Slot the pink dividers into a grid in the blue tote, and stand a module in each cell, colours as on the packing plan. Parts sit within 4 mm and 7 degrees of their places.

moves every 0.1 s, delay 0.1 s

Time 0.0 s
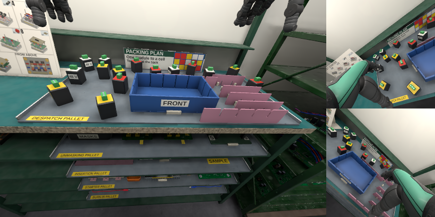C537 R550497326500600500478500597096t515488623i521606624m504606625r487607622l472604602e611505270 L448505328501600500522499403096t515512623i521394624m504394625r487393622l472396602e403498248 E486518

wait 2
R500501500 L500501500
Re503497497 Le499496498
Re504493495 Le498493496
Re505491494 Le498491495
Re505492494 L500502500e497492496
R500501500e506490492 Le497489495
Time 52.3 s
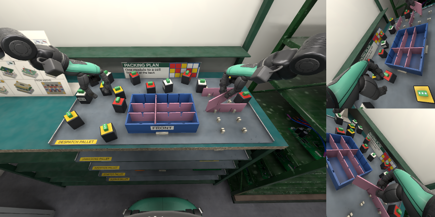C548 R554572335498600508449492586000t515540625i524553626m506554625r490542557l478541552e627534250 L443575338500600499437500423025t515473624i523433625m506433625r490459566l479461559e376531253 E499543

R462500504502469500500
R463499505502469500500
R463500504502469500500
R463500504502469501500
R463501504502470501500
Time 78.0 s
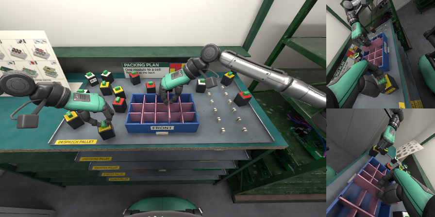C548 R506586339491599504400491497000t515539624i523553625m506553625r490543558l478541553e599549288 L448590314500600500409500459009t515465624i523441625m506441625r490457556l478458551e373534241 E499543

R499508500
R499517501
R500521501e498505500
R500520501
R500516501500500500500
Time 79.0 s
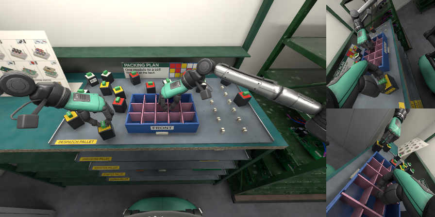C548 R505597340491599504400491497000t515539624i523553625m506553625r490543558l478541553e598553288 L448590314500600500409500459009t515465624i523441625m506441625r490457556l478458551e373534241 E499543

R500500500t499501500m500499500 L500478500
R500499500t500499500i500501500m500501500 L500466500
R500498500t500499500i500501500m500502500 L503458501500498500500
R500493500t500498500i500502500m500502500 L514458503501491500500
R500485500t500501500i500499500m500499500 L528464505501483500500e503491519
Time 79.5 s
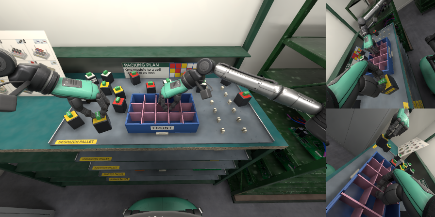C548 R505597340491600504400491497003t515537624i523554625m506554625r490543558l478541553e598552288 L449575314500600500410500457009t515465624i523441625m506441625r490457556l478458551e373532241 E499543

R501475500t500498500i500503500m500502500 L539478508500476500500e506490530
R502467500500501500500t500492500i500509500m500510500r500500502l500500502 L546491510500471499500e511489540
R509462502499504499500t500490500i500512500m500513500r500500503l500499504 L549499511501469499500e518489549
R519459505499508499500r500498505 L550499512502469499500
R535472508500514499500r500498504l500500503 L551498511502469499500
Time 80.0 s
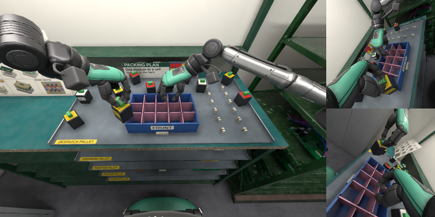C549 R508581340492600504400492501020t515529624i523564625m506564625r490542560l478540555e599547288 L471567319500600500439500421009t515465624i523441625m506441625r490457556l478458551e379527258 E499543

R548490510499519499500r500500502l500500502 L551499511502469499500
R554498511499522499500r500500502e531492471 L550500511502469499500e558484558
R555500512499522499500r500500502l500500501e528490471 L547503510501471500500e562486550
R554500512499522499500l501500501 L536511507501477500500e552493536
R553500512499522498500 L524519505501485500500
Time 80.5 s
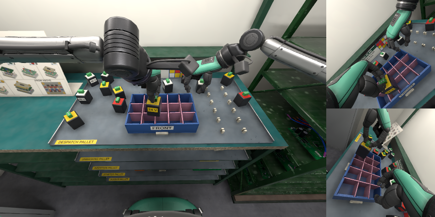C548 R533577346495600505407493536025t515527624i524566625m506567625r490541565l478540558e613542276 L496568324499600502488502401009t515465624i523441625m506441625r490457556l478458551e404520289 E499543

R553500512499522498500r500499501 L511521503501492499500
R553500512499522499500l500499501 L503518501
R554500512498522499500 L500510499
R554499512498522499500 L500503499500500500500
R554500512499522499500
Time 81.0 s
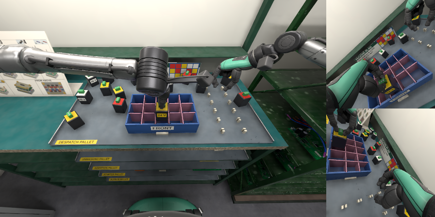C548 R562577353498600503429496570025t515527624i524566625m506567625r490540566l478539559e622539263 L501577326499600503498503400009t515465624i523441625m506441625r490457556l478458551e415523295 E499543

R554500512499523499500
R553500512498522499500
R551500512498521499500
R544505510499518499500
R535510507500515499500
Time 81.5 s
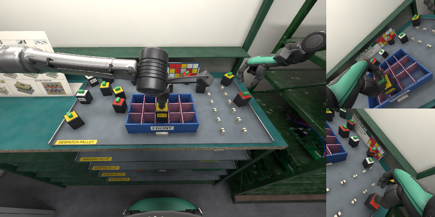C548 R590578359499600500461499592025t515527624i524566625m506567625r490540566l478539559e624537257 L500577326499600503499503400009t515465624i523441625m506441625r490457556l478458551e415523295 E499543

R522515504500509499500
R509516502 Lt503480492m499512494
R501511501500501500500
hold
R500500499
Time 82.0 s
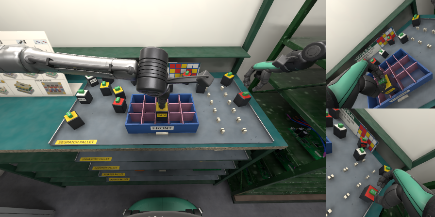C548 R597584361499600500472500596025t515527624i524566625m506567625r490540566l478539559e625538256 L500577326499600503499503400009t515465624i523441625m506441625r490457556l478458551e415523295 E499543

hold
hold
hold
R499507500 L500503500
R500514501 L500508500499501499500
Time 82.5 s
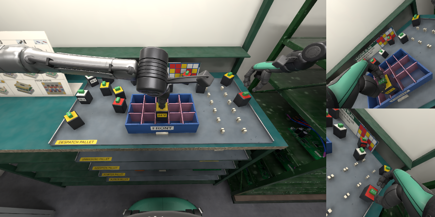C548 R598584361499600500472500596025t515527624i524566625m506567625r490540566l478539559e625538256 L500577326499600503499503400009t515465624i523441625m506441625r490457556l478458551e415523295 E499543

R500518501500500499500e500499501 L500511500
R500517501500500499500t500502500i500498500m500497500e500499501 L500513500
R500514500t500505500i500496500m500495500 L500518499e503507502
R500511499i500496500m500495500 L501522499e504507502
R500506499t500504500i500495500m500495500 L501523499e504508502
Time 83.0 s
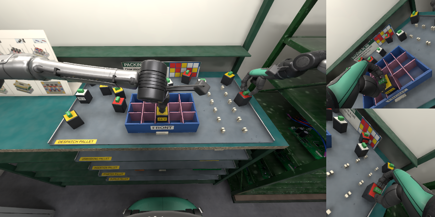C549 R597592361500600500472500596020t515529624i524564625m506564625r490540566l478539559e625538256 L501584325500600502498502400009t515465624i523441625m506441625r490457556l478458551e414525295 E499543

Rt500504500i500495500m500495500 L500519500
Rt500504500i500495500m500495500 L499515500
R500499500t500504500i500497500m500500499 L500510500
Rt500504499i500498499m500498499 L500505500
Rt501512496i499495498m500494497r500501498l501500498
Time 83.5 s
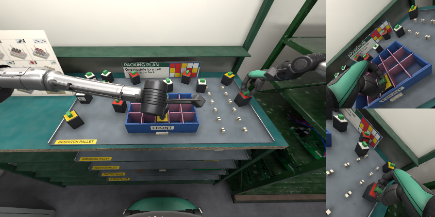C549 R598593361500600500472500596012t515533625i524559626m506560625r490540566l478539559e625539256 L501593325500600502498502400009t515465624i523441625m506441625r490457556l478458551e415529296 E499543

R500496499t502520492i498491496m499489495r500500497 Lt501480493i498512496m500511495
R500492500t503522491i498490496m499489495l501501497
R500487500i498489496m499488495r500500497
R499486500i498488496r500500497l501500498
R500489500t502520492r500500497l500500498
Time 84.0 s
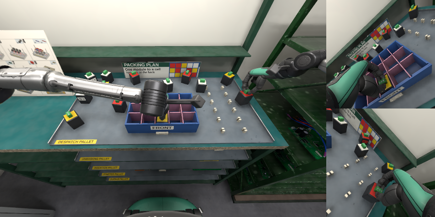C549 R598590361500600500472500596009t515535624i523559625m506558625r490540562l479540556e625538256 L501593325500600502498502400009t514465624i523442625m507442625r490457556l478458551e415530296 E499543

Rr500500497l500500498
R500498500 Lt503479492i498510496
Rt502521492m500490495r500501497l500501498
L500500499500499500500
L500499500500497500500
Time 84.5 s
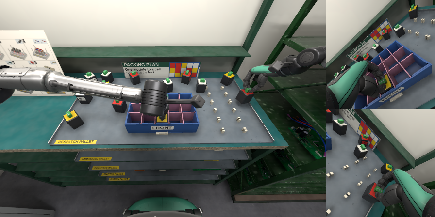C549 R598588361500600500472500596009t515535624i523558625m506558625r490540558l479540553e625538256 L501593325500600502498502400009t514465624i523442625m507442625r490457556l478458551e415530296 E499543

Rr499501498l500501498 L499499500500495500500
L499499500500496500500
hold
Rr500502499
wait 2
R500489499 Lt501489497i499505498m499505498
